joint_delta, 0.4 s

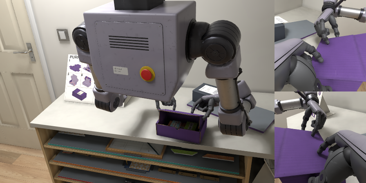R joints 12 8 69 -119 98 138, 375 -84 100, -65 37 -67, 54 84 -5, 37, tips 15 11 124, 24 83 125, 5 44 74, -11 40 66, -27 38 60. L joints 12 8 70 -119 98 139, 373 82 99, -64 -38 -67, -55 83 6, 37, tips 15 -11 124, 24 -82 126, 5 -44 74, -11 -40 66, -27 -38 60. Torso joints 634. Base. Camera -710 -360 829, 77 43 -47, 44 -89 -9

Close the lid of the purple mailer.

R415546648623425513501t500500500i500499500m500500500r500500500l500500500 L499500501500500500500t501500500i500500500m500500500r500500500l500500500 B500500500
